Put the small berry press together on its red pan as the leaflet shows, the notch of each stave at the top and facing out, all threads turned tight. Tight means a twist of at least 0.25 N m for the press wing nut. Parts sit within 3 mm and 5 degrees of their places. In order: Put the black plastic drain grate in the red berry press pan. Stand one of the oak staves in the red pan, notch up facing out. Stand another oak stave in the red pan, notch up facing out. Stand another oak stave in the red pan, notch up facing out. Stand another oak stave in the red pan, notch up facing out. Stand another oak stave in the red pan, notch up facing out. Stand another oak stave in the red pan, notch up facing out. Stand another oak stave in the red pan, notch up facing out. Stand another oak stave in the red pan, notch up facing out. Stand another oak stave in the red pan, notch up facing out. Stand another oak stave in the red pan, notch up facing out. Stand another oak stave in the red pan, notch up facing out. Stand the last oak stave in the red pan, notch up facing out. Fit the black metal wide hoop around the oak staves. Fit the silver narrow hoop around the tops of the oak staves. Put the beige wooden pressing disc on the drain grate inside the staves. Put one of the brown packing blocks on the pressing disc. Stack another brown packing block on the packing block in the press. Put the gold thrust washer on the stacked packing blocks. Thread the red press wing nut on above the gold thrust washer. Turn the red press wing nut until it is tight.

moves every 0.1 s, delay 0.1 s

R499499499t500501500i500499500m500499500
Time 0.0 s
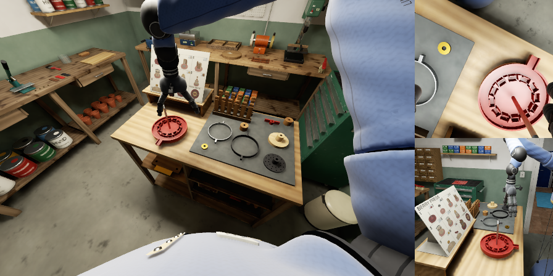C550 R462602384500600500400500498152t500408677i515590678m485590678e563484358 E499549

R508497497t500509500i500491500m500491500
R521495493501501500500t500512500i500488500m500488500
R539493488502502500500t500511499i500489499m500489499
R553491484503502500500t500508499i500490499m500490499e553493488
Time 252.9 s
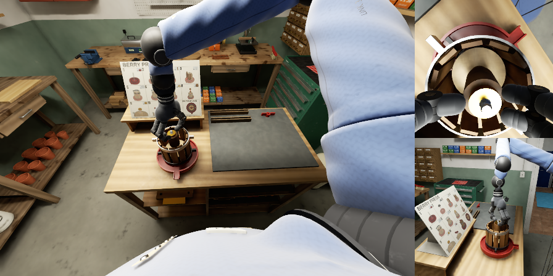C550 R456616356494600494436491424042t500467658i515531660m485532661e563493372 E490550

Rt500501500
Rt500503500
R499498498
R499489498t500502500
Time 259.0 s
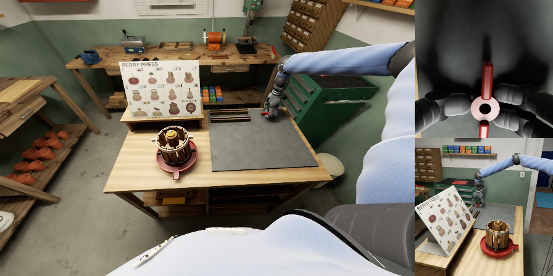C550 R606662441500600500504500400022t500475659i515520660m485520660e643532347 E490550

Rt500503498i500496498m500497498
Rt500505497i500494498m500496497
Rt500504498i500496499
R499494498t500505498i500495499m500495499
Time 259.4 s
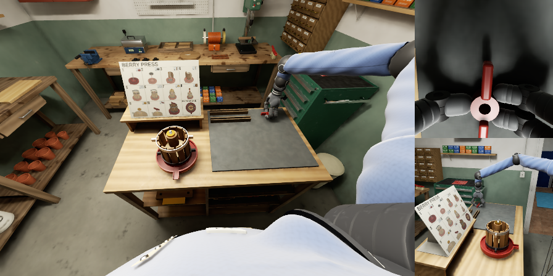C550 R606662441500600500504500400021t500476658i515519660m485519660e643532347 E490550

R498482497
R491471494500499500500t500506498i500495498m500495498
R475465486500497500500i500494497m500495497
R460468476500494500500t500507497m500494497e499484498
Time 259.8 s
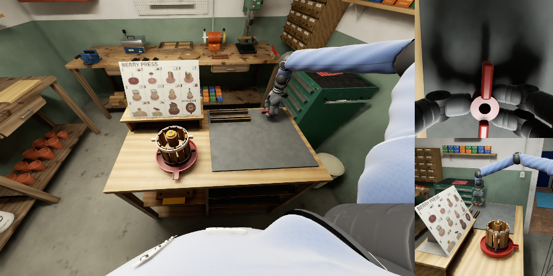C550 R604656440500600500505500400020t500476658i515519660m485519660e644529346 E490550

R450474471500491500500i500493497
R446479469499490500500
R445482469499489500500t500507497
R445482469499488500500e488489508
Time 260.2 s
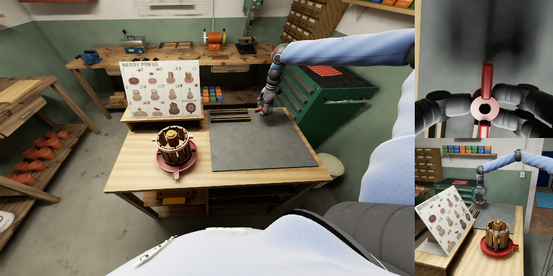C550 R585646429500600501516501401020t500477658i515519660m485519660e645523345 E490550

R445481468499488500500e485487510
R444481467499487500500e482488512
R445482468499486500500e480489513
R444481468499486500500e478489514
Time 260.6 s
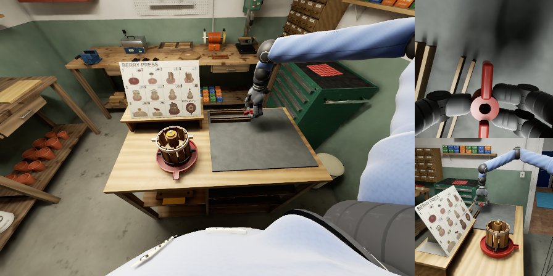C550 R559638415501600501536501407020t500477658i515519660m485519660e637516350 E490550

R444481468499486501500e476488514
R445482468499486501500e473488515
R446482469499485500500e471488516
R445481468499485500500e469487516
